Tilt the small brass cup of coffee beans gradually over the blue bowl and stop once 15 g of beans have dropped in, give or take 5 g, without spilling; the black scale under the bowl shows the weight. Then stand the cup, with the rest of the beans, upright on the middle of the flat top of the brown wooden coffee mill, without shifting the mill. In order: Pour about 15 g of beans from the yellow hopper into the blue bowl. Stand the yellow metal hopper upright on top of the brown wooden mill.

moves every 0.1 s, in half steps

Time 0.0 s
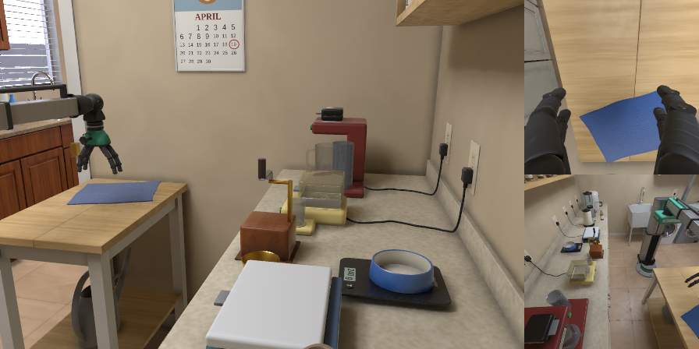C515 R347602650500600500402500521126t518426647i518574647m482574647r482426647e338540627

Rt500501500i500499500m500499500r500501500
R504500495503502500500t500509500i500491500m500491500r500509500
R509500486506504499500t500512500i500488500m500488500r500512500
R518500471510508498500t500511500i500489500m500489500r500511500
R529498454514514496500t500502501i500495501m500495501r500505501
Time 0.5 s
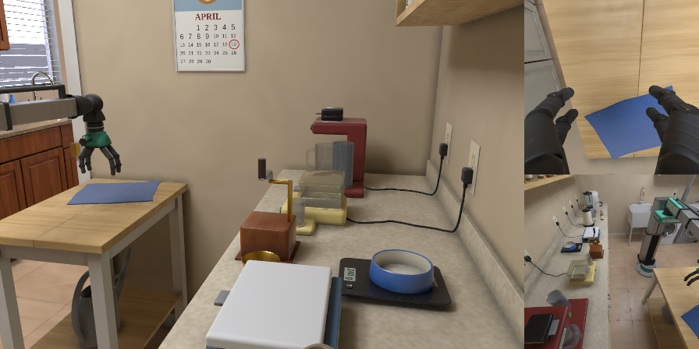C515 R351602646501600505403500526106t518439647i518561647m482561647r482439647e339540622

R537496442518518494500t500511502i500481502m500481502r500519502
R540494437521518494500t500499499i500499499m500499499r500501499
R541492433519520492500t500499498
R544492430520520491500t500503500i500496500m500496500r500504500
R545490428519520490500t500500499i500504499m500504499r500496499
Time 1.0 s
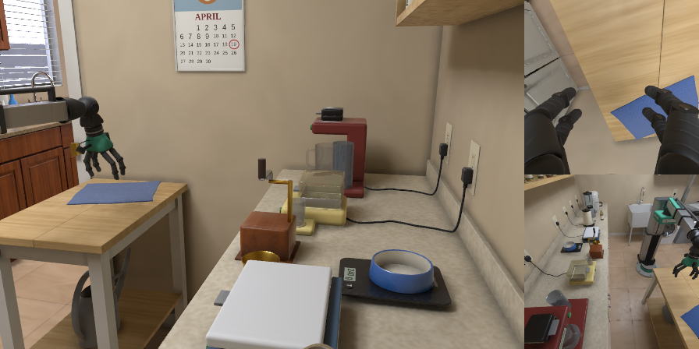C515 R362600628511597523410500543095t518443647i518554648m482554648r482446648e344540595

R545488426518520491500
R547486423518520491500t500497499
R547486420517520488500
R548484415516522487500
R551484412514522489500
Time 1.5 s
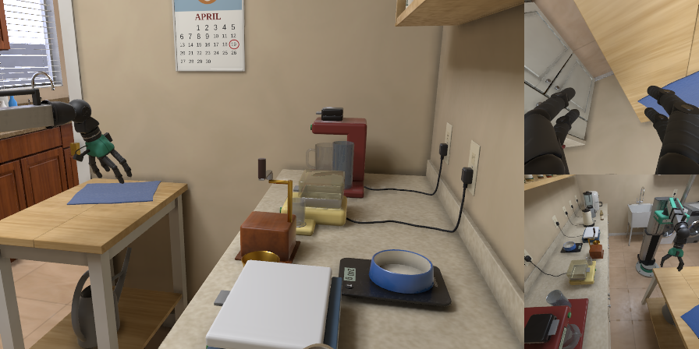C515 R376596606526590534420500561103t518440646i518559646m482559646r482441646e346540567

R552484411513522490500
R552486411512522489500
R552486411509520489500
R552486411508520491500
R552488411505520494500
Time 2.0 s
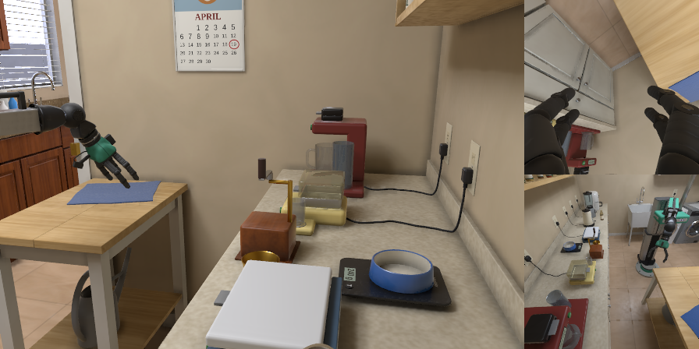C515 R391592582541584537434499575103t518440646i518559646m482559646r482441646e349540542

R555492410502518494500
R555496410501518496500
R555500410501518498500
R553500412500518500500
R555500410498518499500
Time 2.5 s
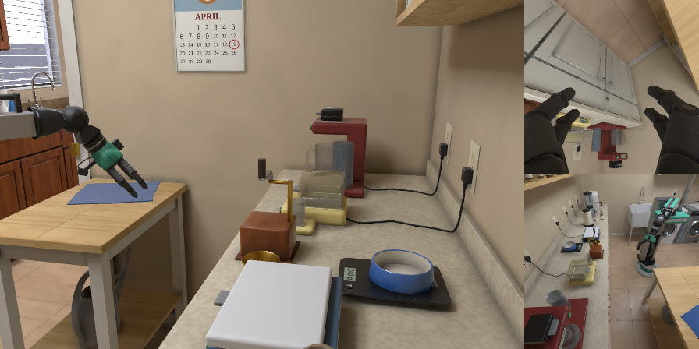C515 R407591557548582530447499585103t518440646i518559646m482559646r482441646e357540523

R555500410498518499500
R555500410500516500500
R556500412500518500500
R556500412498518499500
R558500413498518499500
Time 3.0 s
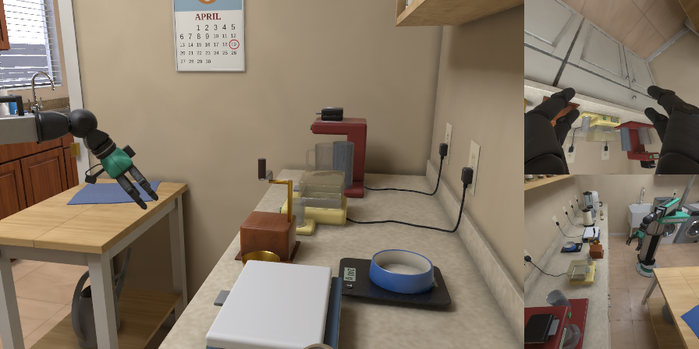C515 R422591532552582522462500592103t518440646i518559646m482559646r482441646e368540507

R558500413500518500500
R559500414500520500500
R559500414498520499500
R561500415498520499500
R562500417500520500500
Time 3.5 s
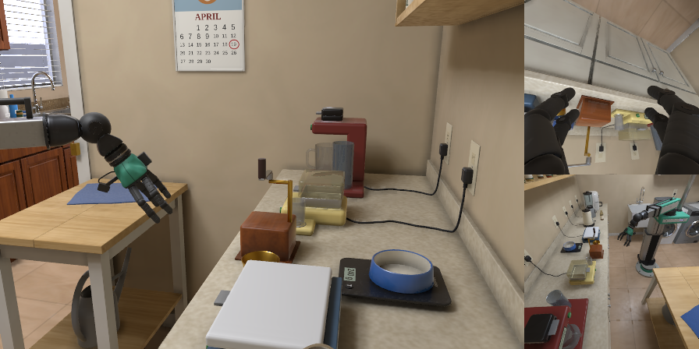C515 R439591508555582512479499598103t518440646i518559646m482559646r482441646e381540492

R564500418500522500500
R565500419498522499500
R567500420498522499500
R570500423498522499500
R573500426500524500500
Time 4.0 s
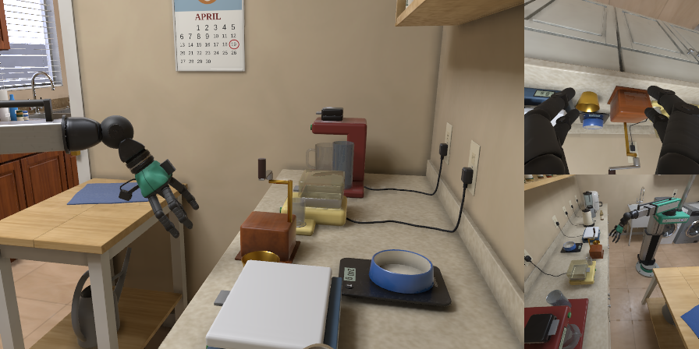C515 R458591485557582500500500600103t518440646i518559646m482559646r482441646e397540479

R576500428500526500500
R575500440497526500500
R570500451497524500500
R556500466500520500500
R536500478500514500500
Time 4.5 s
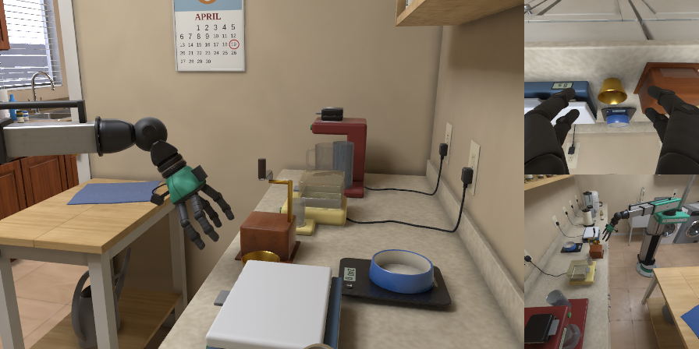C515 R476591471555583488521500598103t518440646i518559646m482559646r482441646e417540473

R519498490
R507498498498502499500
hold
hold
hold
R500506500
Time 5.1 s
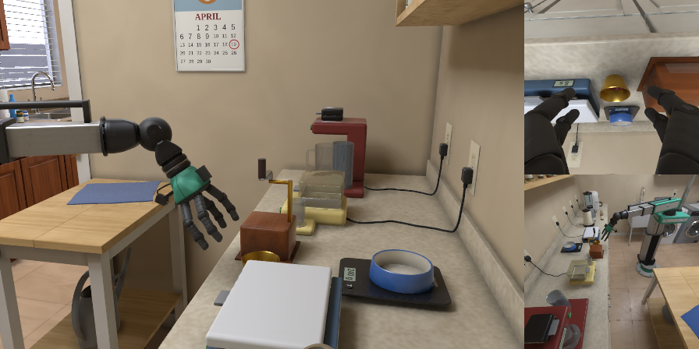C515 R478591470555582487523500597103t518440646i518559646m482559646r482441646e419540473

R500518500e498518499
R500534500e501532498
R500548500e504542498
R500556500e507544498
R500556500e507544498
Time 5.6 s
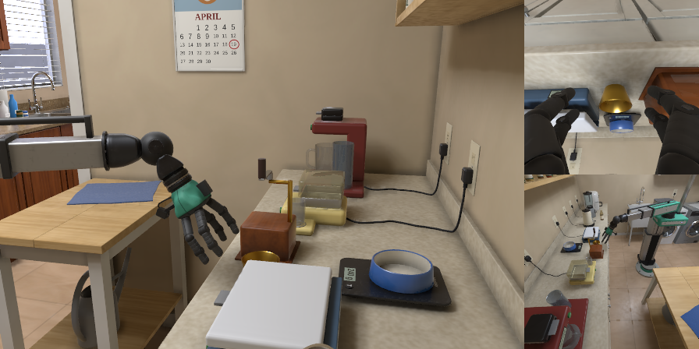C515 R478600470554583487523500597103t518440646i518559646m482559646r482441646e420549473

R500552500e501542498
R500550500e500544500
R499544502e497542500
R499530502e494534501
R500512500
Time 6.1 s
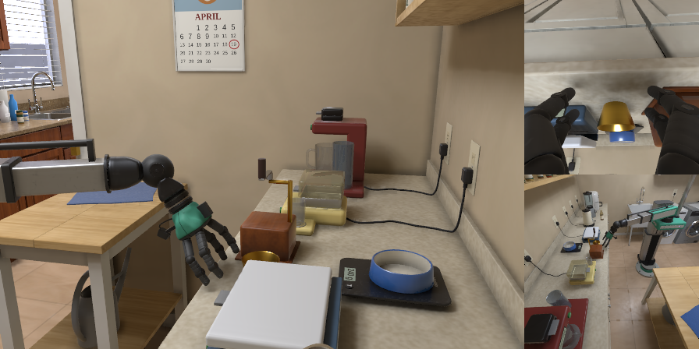C515 R477612470555583487523500597103t518440646i518559646m482559646r482441646e419561473

hold
hold
hold
R513500500501504498500t500505500i500497500m500497500r500503500
R527500499503508500500t500506500i500494500m500494500r500506500
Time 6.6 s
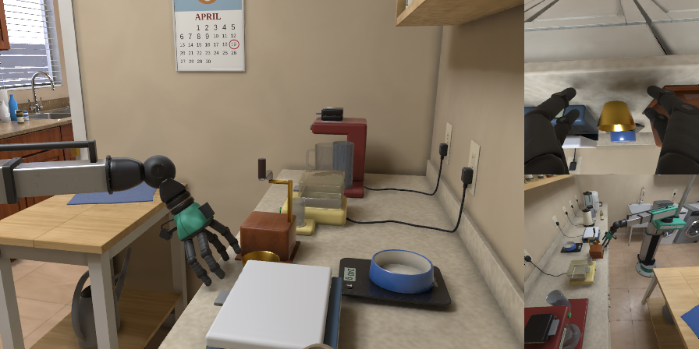C515 R479612470555582486525500597099t518443646i518558646m482558646r482442646e420561473

R541502500500514500500t500504500i500499500m500499500r500501500
R550500502500518500500t500507501i500489501m500489501r500511501
R552500503500522500500t500500501i500498500m500498500r500502500
R547500499500524500500t500504501i500488501m500488501r500512501
R538500497500522500500t500498500i500502500m500502500r500498500
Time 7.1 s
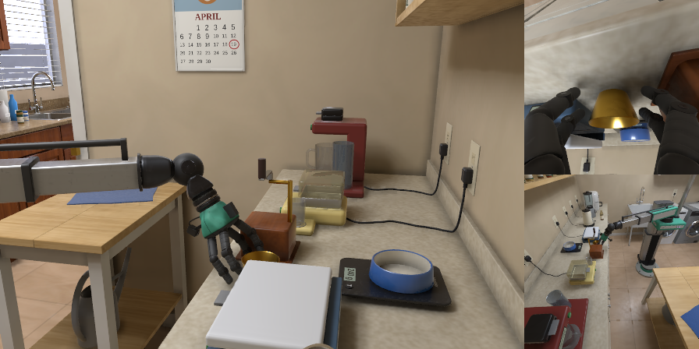C515 R492612470551583476543499590084t518448647i518548647m482548647r482452647e435561479

R527500496500518500500
R517500495500512500500t500498499
R511500496500508500500
hold
hold
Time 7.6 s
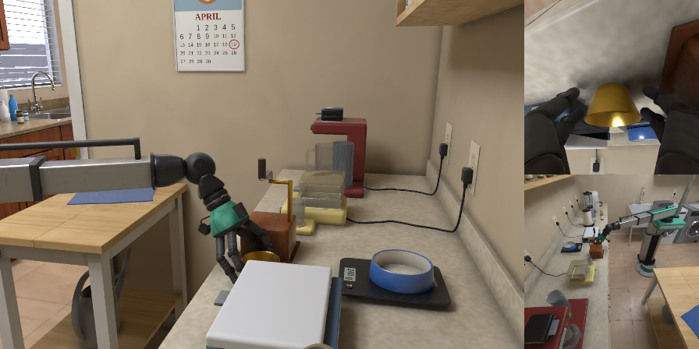C515 R496612469549583472551499586090t518447646i518553647m482553647r482447647e441561481

hold
R504500498498502499500t500508500i500496500m500496500r500504500
R508500496498506499500
R511500496500510500500i500496500m500496500r500504500
R512498494500512500500t500501500i500496500m500496500r500504500
R512498494500510500500i500496500m500496500r500504500
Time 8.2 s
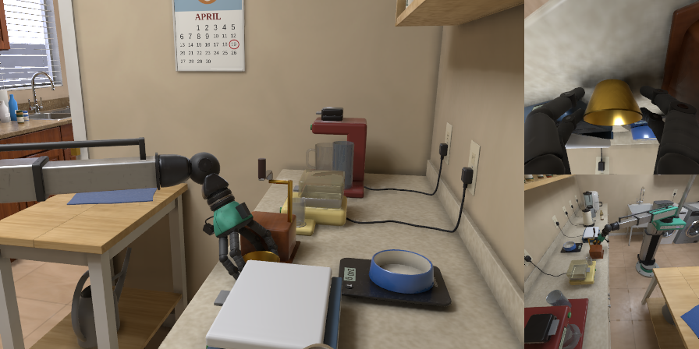C515 R498612468547582468556500583078t518454646i518548647m482548647r482452647e444561482

R509500495499506502500t500501500i500496500m500496500r500504500
R505500497499504502500t500502500i500496500m500496500r500504500
Rt500503500i500496500m500496500r500504500
Rt500503500i500495500m500495500r500505500
Rt500505500i500495500m500500499
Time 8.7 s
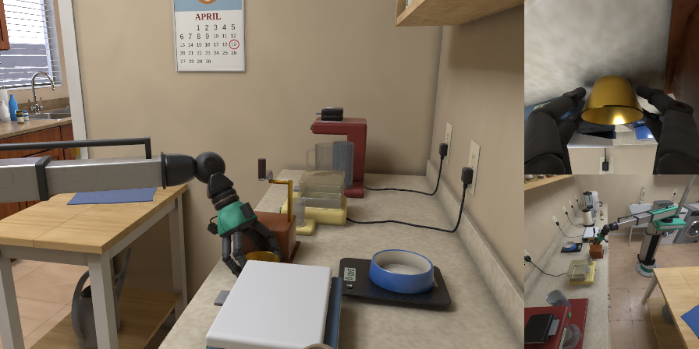C515 R499612467546582466559500581070t518457646i518542647m482544647r482457647e447561482

Rt500505500i500495500m500501500r500499500
Rt500505500i500495500
Rt500505500i500500499m500501500
Rt500505500i500501500
Rt500503500i500495500m500495500r500505500
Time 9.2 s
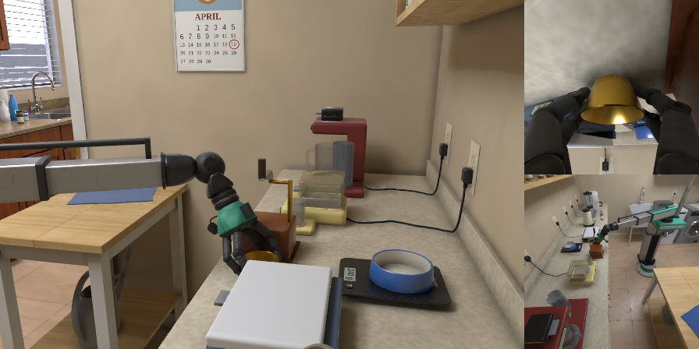C515 R499612467546582466559500581061t518463647i518540647m482544647r482456647e446561482

Rt500504499i500487498m500489499r500511499
Rt500507498i500482497m500485498r500515498
Rt500508498
Ri500486498m500490499
Rt500508499
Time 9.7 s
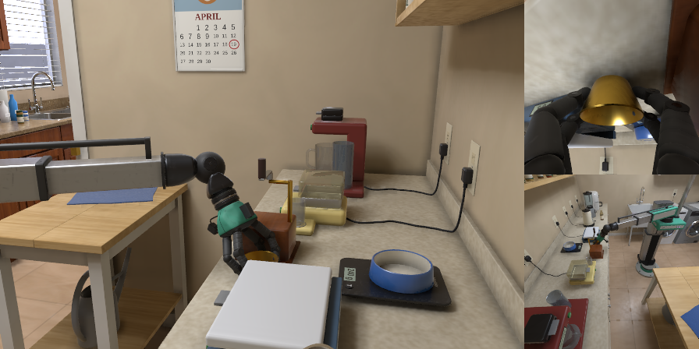C515 R499612467546582466559500581056t519464646i518536646m482540646r482459647e446561482

R500498500
R500490500e497492500
R499476502e498478499
R500462500e497464500
R500450500e496458502
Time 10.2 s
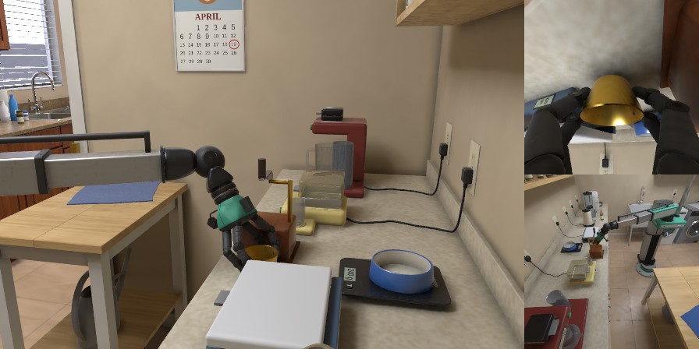C515 R499607468546582466559500581056t519464646i518537646m482540646r482459647e446556483

R500440500e492456504
R499444502e492456504
R499446502503500503500e496456502
R500448500e498456499
R498450499e500458500
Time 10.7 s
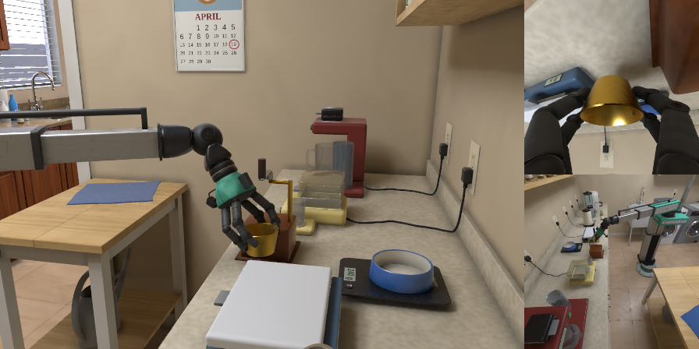C515 R499594468547581465559500581056t519464646i518537646m482540646r482460647e445544483

R500458500e504456498
R500472500e505466497
hold
hold
hold
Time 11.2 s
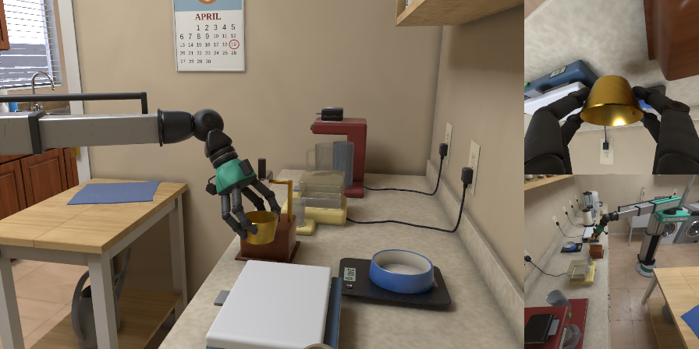C515 R499588468546582466559500581056t519464646i518537646m482540646r482460647e446537482

hold
R498498496500496500500
R499498492500488500500
R503498484500480500500
R509496482500472497500
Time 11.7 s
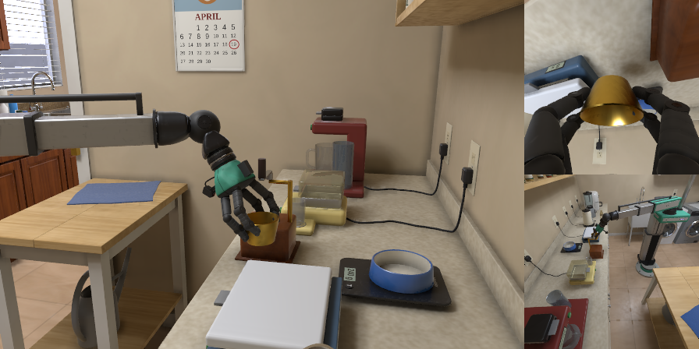C515 R500588465550582471550500587056t519464646i518537646m482540646r482460646e445537479

R525494482502468494500
R543490486505470491500
R567488490507476488500
R587484498513484484500
R595482500517492483500
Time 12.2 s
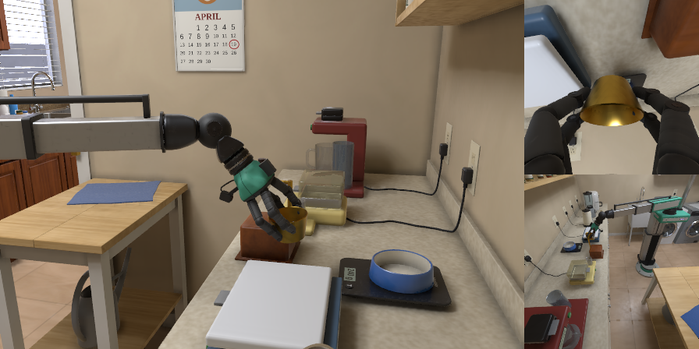C515 R517584463563577490529489595056t519464646i518537646m482540646r482460646e451537467

R596480503519498482500
R596478506522504482500
R593478506525508485500
R589478508527510486500
R586476508530510486500
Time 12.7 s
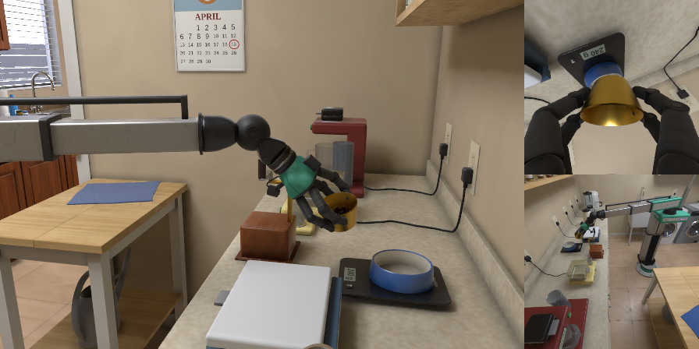C515 R543579466574567502531463588056t519464646i518537646m482540646r482460646e471537462

R580476506530510486500
R576478505530512488500
R572478507530512491500
R570478505530510491500
R566478504530510491500
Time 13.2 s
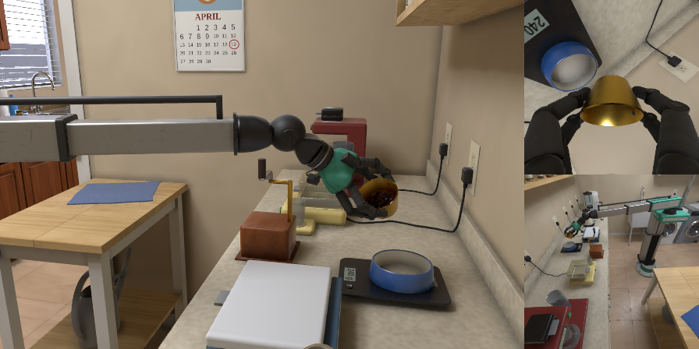C515 R564572467581558512535437569056t519464646i518536646m482540646r482460646e488537458

R562480506532510492500
R559480507532510492500
R556482504531508494500
R544484502525506495500
R533486501520506498500
